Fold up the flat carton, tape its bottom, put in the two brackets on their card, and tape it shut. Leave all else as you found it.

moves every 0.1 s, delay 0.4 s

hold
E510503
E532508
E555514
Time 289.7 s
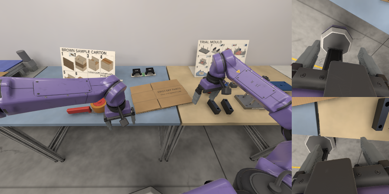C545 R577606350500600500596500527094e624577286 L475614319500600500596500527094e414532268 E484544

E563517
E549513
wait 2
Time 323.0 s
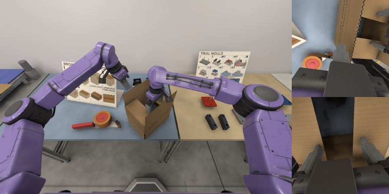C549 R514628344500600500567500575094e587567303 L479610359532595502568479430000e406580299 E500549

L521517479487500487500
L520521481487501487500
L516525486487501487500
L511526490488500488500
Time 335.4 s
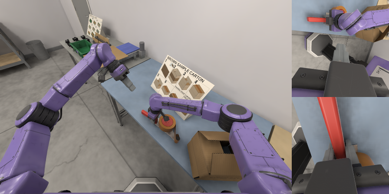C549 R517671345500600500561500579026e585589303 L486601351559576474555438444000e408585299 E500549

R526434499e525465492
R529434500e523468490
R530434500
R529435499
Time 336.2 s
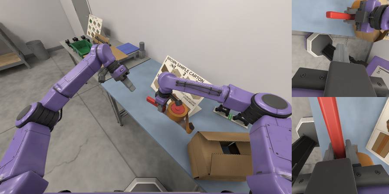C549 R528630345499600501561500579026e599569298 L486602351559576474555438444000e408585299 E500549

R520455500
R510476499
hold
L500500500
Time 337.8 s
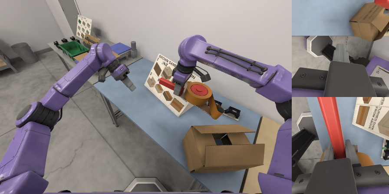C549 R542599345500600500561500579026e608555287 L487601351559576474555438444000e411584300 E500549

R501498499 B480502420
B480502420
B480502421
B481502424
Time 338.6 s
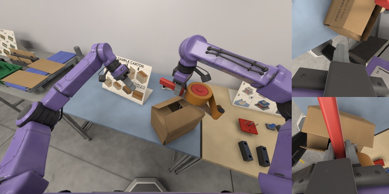C549 R542599345500600500562500579026e608555287 L487601351559576474555438444000e411584301 E500549

R499499499 B490501460
R498499500 L498500500 B492501471
B495500482
B498500492
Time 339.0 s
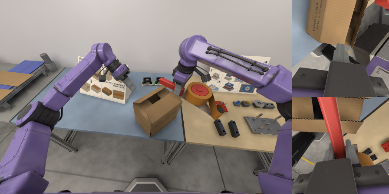C549 R542599345500600500562500579026e607555289 L487601351559577474555438444000e410584301 E500549

R497498500 L497500500
R498499501
hold
hold
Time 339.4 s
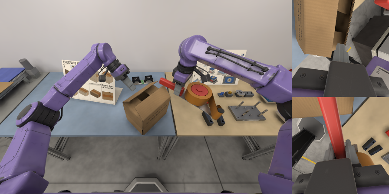C549 R542599345500600500562500579026e606555291 L487601351559577474555438444000e408584300 E500549

hold
hold
hold
R498482503511505505500 L501502498504500504514
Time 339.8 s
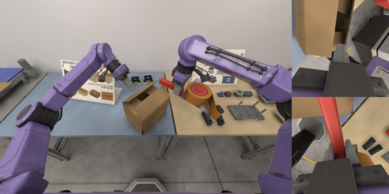C549 R542599345500600500562500579026e606555291 L487601351559576474555438444000e409584299 E500549

R497466506523509512500 L503504495508499507528
R496451506531511518500 L505505493511499510500
R497447505533511521500e535510468 L505505491513499511514
R497445509533510522500 L505505492513499511500
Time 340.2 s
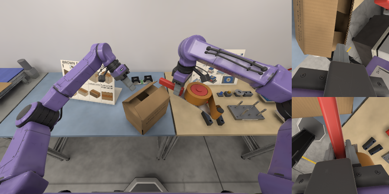C549 R542599345500600501562500579026e607555290 L487601351559577474555438444000e409584299 E500549

R496447515531509523500 L504506493512499511514
R496451524528508523500 L503507495511499511500
R496457531525507524500 L503507495511499512514
R497466538522506523500 L503506494512499512500
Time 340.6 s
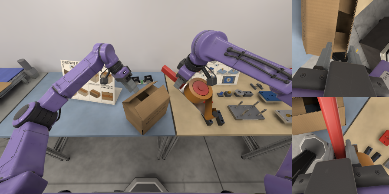C549 R540584348481591537573488568026e618557280 L488603349549586485562453437042e407583299 E500549

R498474543519505522500 L504506493511499512512
R499483547517504520500e500517505 L503507494511500511500
R498489549516502518500e497521510 L503508495510500510512
R498493549516500517500e495519511 L502510495510500510500
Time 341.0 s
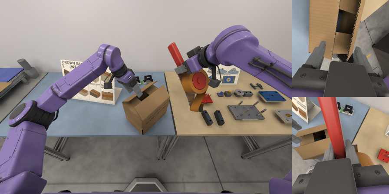C549 R539568356463566566582490556026e624561274 L489605347537593498568471433070e407581299 E500549

R498494549516499515500e493519513 L502511495509499510500
R499496547516498513500e490517515 L502518496
R498499546515497511500 L501526497503500504500
R498507543514495509500 L500533499
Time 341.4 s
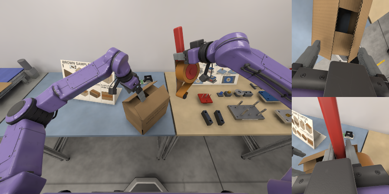C549 R538563373453540578585499552026e623568277 L490608345525596511571489430094e407578299 E500549

R497514539513493506500 L499532500
R497521527510492504500 L499527500
R499524514508492502500 L500522499
R500526506506493501500 L500519499
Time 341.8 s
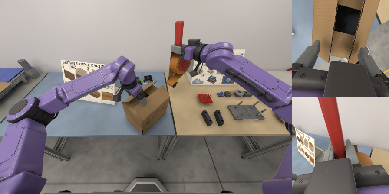C549 R537562389445517582583503555026e618573283 L491615344517597517572500430094e407580300 E500549

R498532501505491501500 L500517499
R495540498505489501500 L499516500
R497536498504491501500 L499514500
R499521499
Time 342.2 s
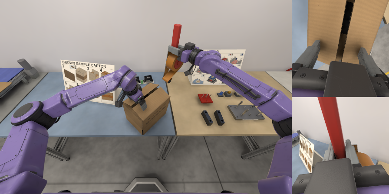C549 R536569398437505577577499563026e616578286 L491622344517597518572500430094e407584299 E500549

hold
hold
hold
R499500501
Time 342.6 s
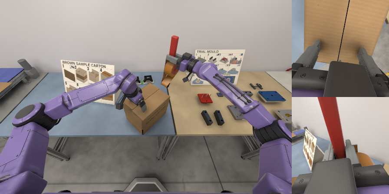C549 R535581397429501570570497571026e612596285 L491625344517597518572500430093e407585299 E500549

R497504498501500500500
R489518488502500499500
R481529479
R477528476500500500500
R479517479498500502500
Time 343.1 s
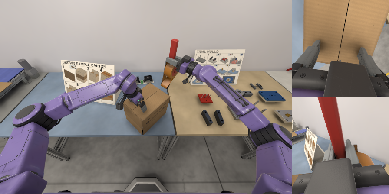C549 R535582397428500570570497572026e612596285 L491625344517597518572500430093e407585299 E500549

R486506486497499503500
R492500493
R495494497496499504500
R495488498
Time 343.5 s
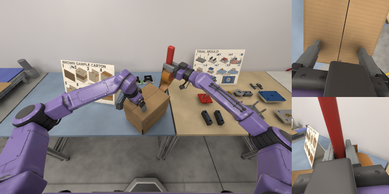C549 R529590391429500570570496571026e614598282 L491625344517597518572500430093e407585299 E500549

R496483498
R496481498
R496481499
R497480499498499502500
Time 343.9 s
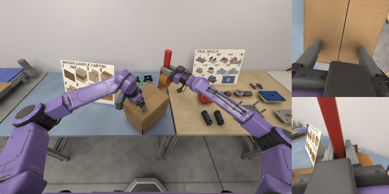C549 R527590388429500570570496571027e615595282 L491625344517597517572500430093e407585299 E500549

R497476500501499499500e501485503
R496473498504499496500
R490475493506499495500
R484482487506499494500
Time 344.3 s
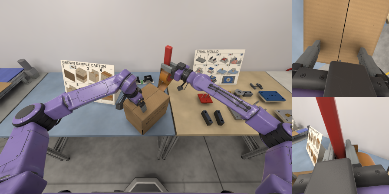C549 R527584388429500570570496571027e617588283 L491625344517597517572500430093e407585299 E500549

R480492482507500494500
R483500482506501494500
R490507488504501494500
R492508491503501495500 L497507503498500498460
